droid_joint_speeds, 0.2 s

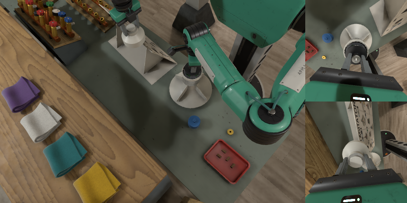R joints 112 68 -100 125 -77 94 -28, 446 -312 362, -1 1 -100, -100 8 1, 51. L joints 93 10 -98 122 -91 82 -111, 348 -49 242, -1 0 -100, -69 -72 0, 29. Torso joints 663. Camera 757 266 1076, -19 -35 -92, -72 68 -11

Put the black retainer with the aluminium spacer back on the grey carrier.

[0.00, 0.00, 0.00, 0.00, 0.00, 0.00, 0.00, 0.62, -0.04, -0.01, -0.05, -0.01, -0.06, -0.02, 0.01, 0.83, 0.000]
